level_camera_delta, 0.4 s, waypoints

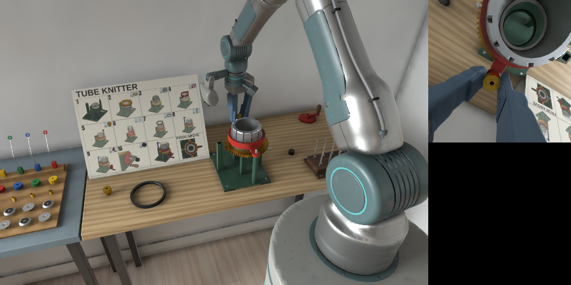R 57 576 911, 0 100 -1, -88 0 -47, 23. Base. Camera 727, -2 60 80, 100 3 0

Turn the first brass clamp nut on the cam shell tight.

R496499504500551500515 B500501500
